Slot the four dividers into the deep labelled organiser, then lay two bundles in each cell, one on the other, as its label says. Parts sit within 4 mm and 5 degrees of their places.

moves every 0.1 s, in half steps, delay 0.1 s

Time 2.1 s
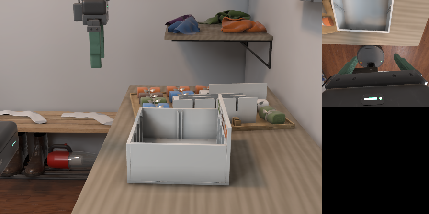C516 R467542480500600500507500400110e388441505

hold
B502503500
B507511500
B514523500
R502500506 B520534500
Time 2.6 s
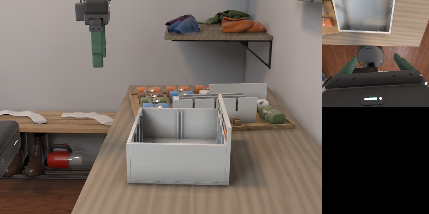C516 R469542485500600500507500400110e391441510

B525542499
B529548499
B531551500
B531552500
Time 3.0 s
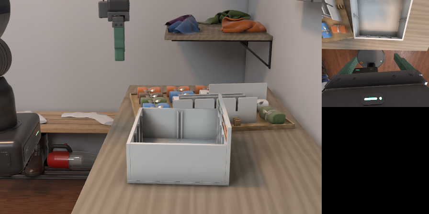C516 R480542506500600500507500400110e402441531

B530551499
B528547499
B525541500
B520532500
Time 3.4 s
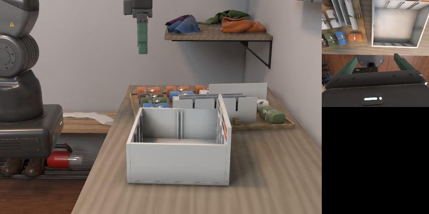C516 R491542528500600500507500400110e413441553

B513521500
B506510500
hold
hold
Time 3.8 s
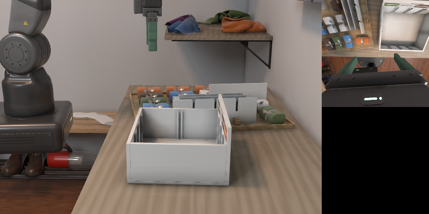C516 R494542534500600500507500400110e416441559

hold
hold
R518516511500500500460
R538536522500498500460
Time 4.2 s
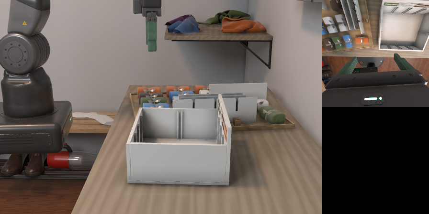C516 R495544534500600500507500400110e418442559

R558552532500496500460
R568562538
R573566540499498498460
R573566540499496498460
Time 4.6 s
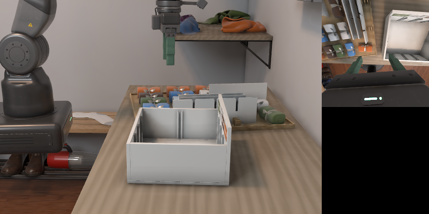C516 R510557542499600500509500400070e436446560

R573566540501496498460
R570566539502496499460
R565560536500498500468
R558552532499498498500
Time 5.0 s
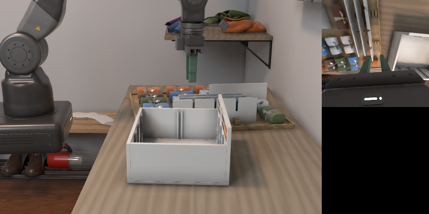C516 R525571551499600500512500401013e455454563

R541538525
R526522515
R511510507
hold
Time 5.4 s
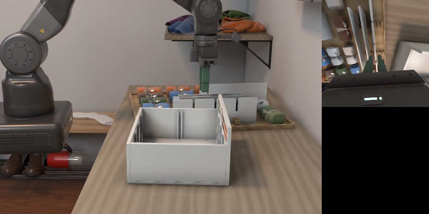C516 R532578555500600500512500401013e462459565

hold
hold
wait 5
R498496499
hold
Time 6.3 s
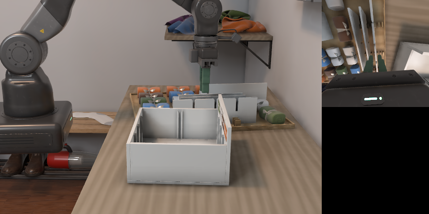C516 R532577555500600500512500401013e462459565

hold
hold
R500518500
R502538499
R501548498
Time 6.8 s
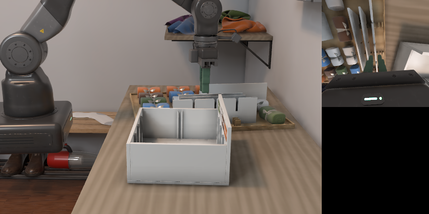C516 R532580555500600500512500401013e465461565

R499546498
R498538499
R498528501500500500487
R498514501
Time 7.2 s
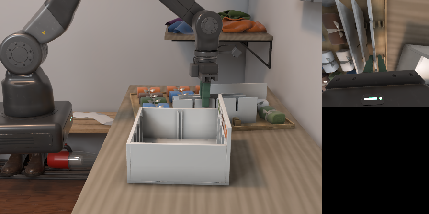C516 R532590554500600500512500401013e470464566

R498504501
hold
hold
hold
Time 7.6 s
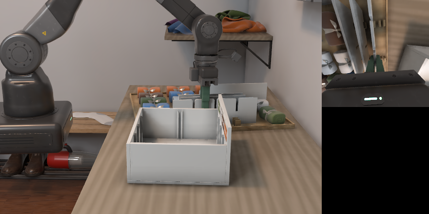C516 R532591555500600500513500401005e470465566

hold
R498474501
R498444499
R498416499501498498500
R496406493500496500500
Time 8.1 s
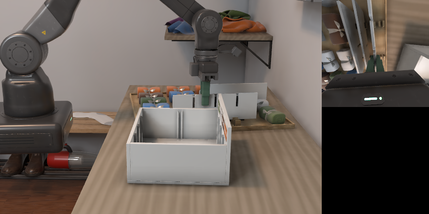C516 R532583555500600500513500401005e464460565

R490422474500484500500
R485448452500472500500
R482470441501468498500
R479484437501466498500
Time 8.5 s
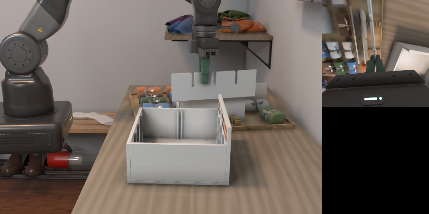C516 R530568547501600500527500404005e456455561

R477492438499464498500
R479494437499464498500
R479496437499464498500
R479496439499464498500
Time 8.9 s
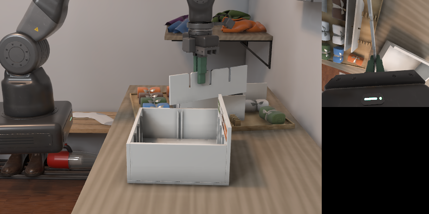C516 R526567533502600502553500415005e453453555

R478496440499466498500
R478496440500466500500
R478496440500464500500
R479496439499464498500
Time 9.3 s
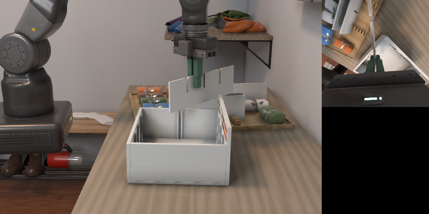C516 R522566520502600502573500432005e452453549

R478496440501464498500
R478496440502464499500
R477496438500466500500
R479496439500466500500
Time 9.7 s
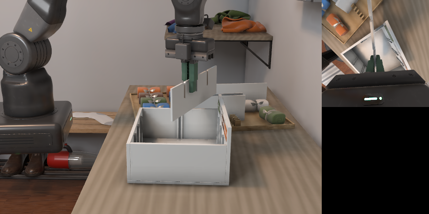C516 R517566506502600504589500455005e451454542

R478496440500464500500
R478496440502464499500
R479494446501468498500
R482496453500472500500
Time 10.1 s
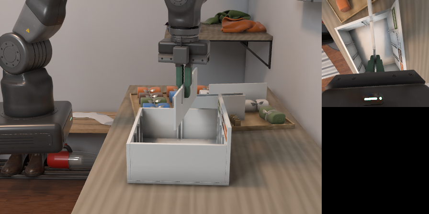C516 R513565492501600506598500480005e451455536

R488496466500480500500
R492498480500488500500
R493498492500494500500
hold
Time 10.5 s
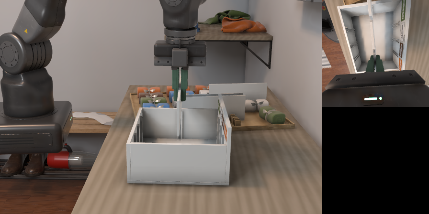C516 R511565485500600506600500494005e452456533

hold
hold
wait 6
R499496504
hold
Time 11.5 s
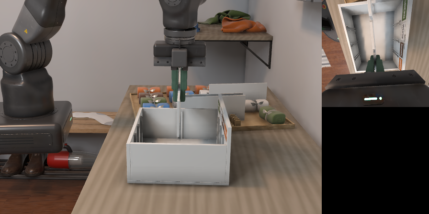C516 R511565485500600506600500494005e451456533

R497498503
hold
R499500502
R499510504499500498500
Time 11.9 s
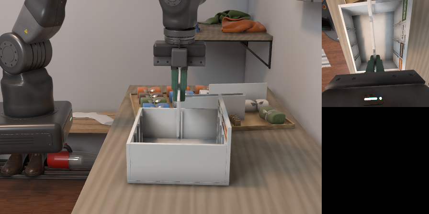C516 R511565486500600506600500494005e451456533

R499522504
R498522501
R497516497
R497512497
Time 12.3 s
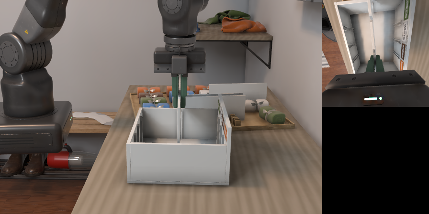C516 R511570485501600506600500494005e453458532

R498512499
R498516501498500501500
R499520502496500499500
R499524504494500500500
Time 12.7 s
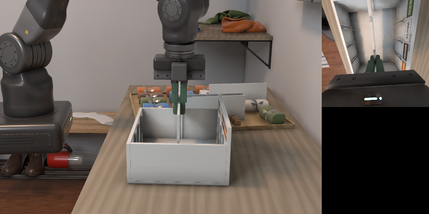C516 R511574485501600505600500494005e455459531

R498528507492500500500
R498534507492500500500
R497540505
R499544502
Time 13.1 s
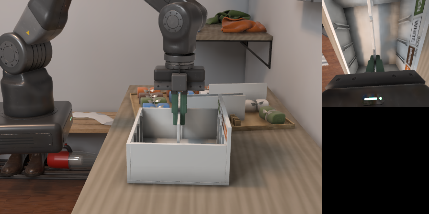C516 R511582486500600499600500494005e458461531

R499544502
R497536503
R497526503
R499514502
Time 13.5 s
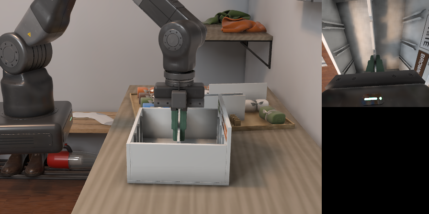C516 R511590486500600500600500494005e463465529

R499504502
R499500502
hold
hold
R499500502500500500520
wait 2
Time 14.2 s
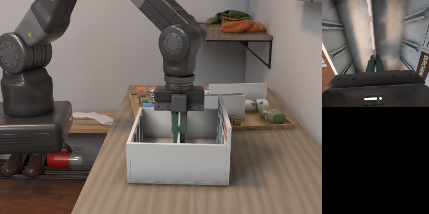C516 R511591486500600500600500494005e463465529

hold
hold
hold
R496482501
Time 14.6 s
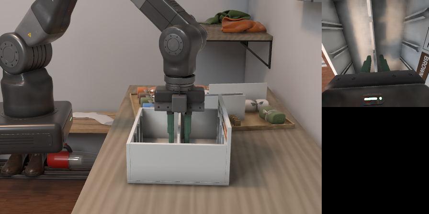C516 R511591486500600500600500494025e463465529

R496454501
R501428510499502498500
R507410523500508500500
R516422547500516500506
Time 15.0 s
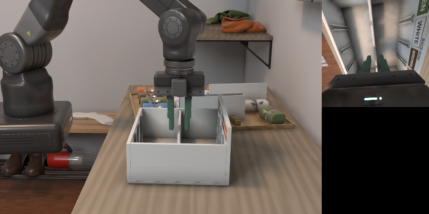C516 R512577488501600500600499491025e456459533

R530454577500526500500
R538478597500532500500
R540488603500534500500
R538488603502536499500
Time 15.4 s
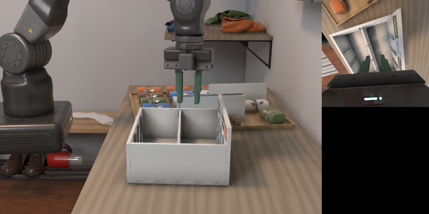C516 R519571507501600499595499469031e455456544

R538490603502536499500
R538492603502536499500
R538494603502536499500
R539498601500536500500
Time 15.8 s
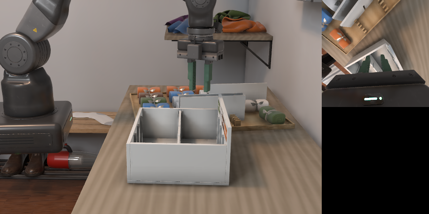C516 R528569530500600500583499444031e457455554

R539506601500534500500
R537512602502534499500
R539512601502536499500
R539512601502536499500
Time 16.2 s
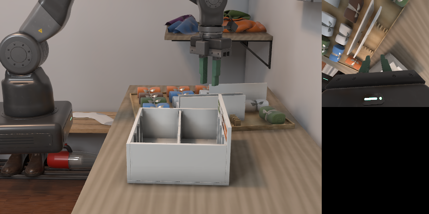C516 R537571553500600499565500424031e462459564

R539514601502536499500
R537514602502536499500
R537514602502534499500
R539514601502534499500
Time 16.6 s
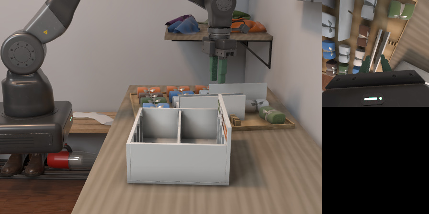C516 R545574575500600500542500409031e468464575

R539514599500536500500
R537514595500534500500
R533512588501530498500
R525510570501524498500
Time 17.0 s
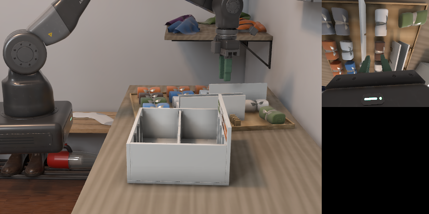C516 R554578597500600499518499402031e474472586

R518506547502516499500
R510502526502510499500
R503500510
hold
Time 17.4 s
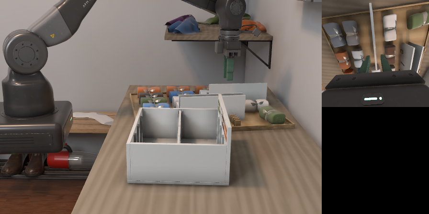C516 R557579604500600500509500400031e476476589

hold
R500498500500500500500
hold
R498508499
R499524498500502500500
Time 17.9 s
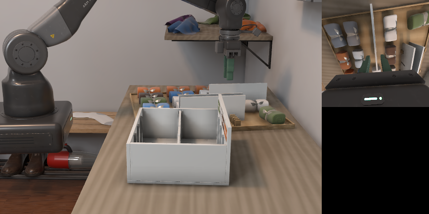C516 R557580604500600500509500400031e477476590

R499538498
R499544498
R499538498
R498530499
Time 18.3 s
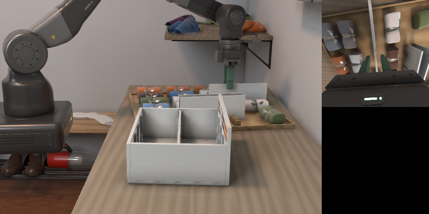C516 R557589604500600500508500400031e480480591

R498518499
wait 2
R498498499500500500470
hold
R499500498
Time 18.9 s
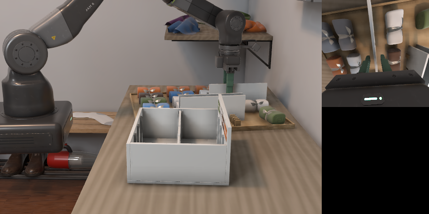C516 R557591604500600500508500400031e481481591

hold
hold
hold
hold
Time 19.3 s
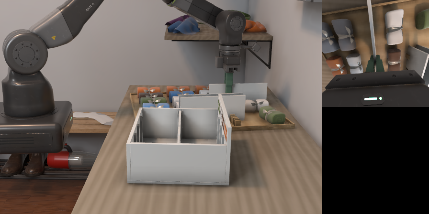C516 R557591604500600500508500400004e481481591

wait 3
R497498497
hold
hold
R499498498
hold
R499494498
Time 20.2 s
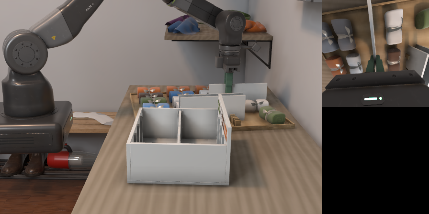C516 R557591603500600500508500400004e481481591

R498470499
R498440499
R496414495
R491404484
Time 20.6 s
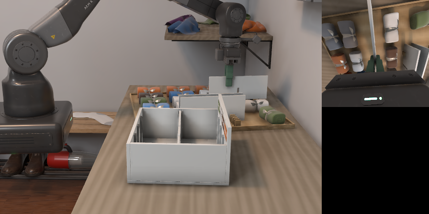C516 R557580603500600500508500400004e477476589

R476420455500502500500
R460446424
R451468408500504500500
R450478404500504500500
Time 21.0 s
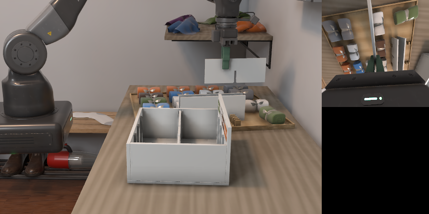C516 R550567589500600500506500400004e468465580

R449482403500504500500
R449482403500504500500
R447482403
R447484403498504501500
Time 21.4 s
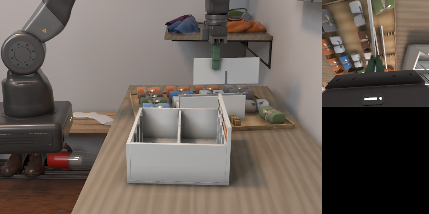C516 R539563567500600501504501400004e459457570

R447484403
R450482404500504500500
R450482404500504500500
R450484404498504501500
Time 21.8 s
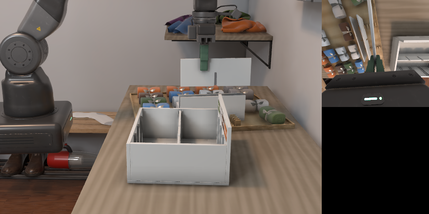C516 R528560546501600501501501400004e451452561

R447484403498504501500
R447486403498504501500
R447490403
R450494404500504500500
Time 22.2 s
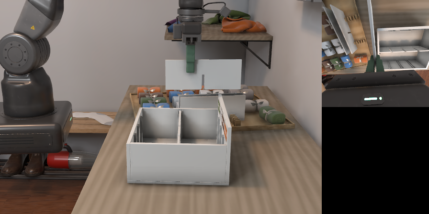C516 R517557524500600500498500400004e444449553

R448500405500504500500
R450500404498504501500
R452500410498504501500
R457500421
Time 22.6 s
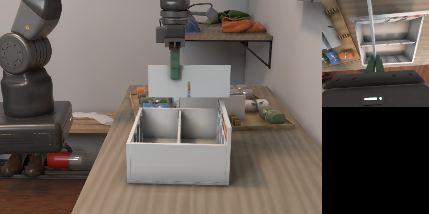C516 R506558503500600501495501400004e441449545

R468500443498502501500
R481498464
R491498484
hold
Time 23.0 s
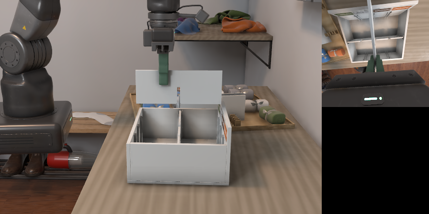C516 R502558494500600500494500400004e440449542

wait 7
R499498502
hold
hold
hold
R499516502
